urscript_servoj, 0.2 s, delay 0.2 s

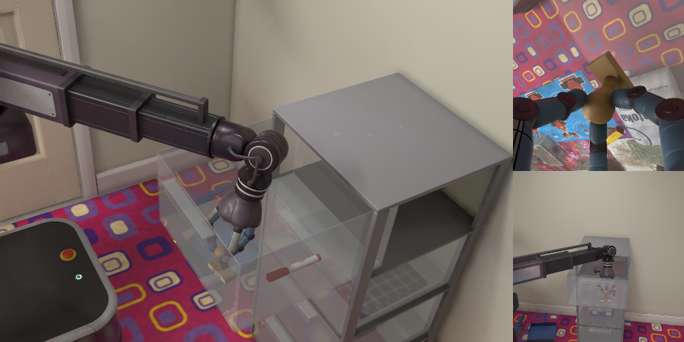R joints 52 130 130 -16 -102 6, 395 -553 89, -34 0 -94, 47 -86 -17, 26, tips 0 -21 146, 19 11 146, -18 10 145. Torso joints 506. Camera -43 -1296 1031, 43 64 -64, 86 -51 7
servoj([0.9104, 0.130, 0.130, -0.2798, -1.7815, 0.1025])
rq_move(209)
set_thumb([0.000, -0.021, 0.146])
set_index([0.019, 0.011, 0.146])
set_middle([-0.018, 0.010, 0.145])
set_torso([0.506])

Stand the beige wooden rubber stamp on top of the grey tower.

servoj([0.9060, 0.131, 0.131, -0.2932, -1.7934, 0.1035])
rq_move(236)
set_thumb([0.000, -0.014, 0.143])
set_index([0.010, 0.005, 0.141])
set_middle([-0.010, 0.006, 0.141])
set_torso([0.554])
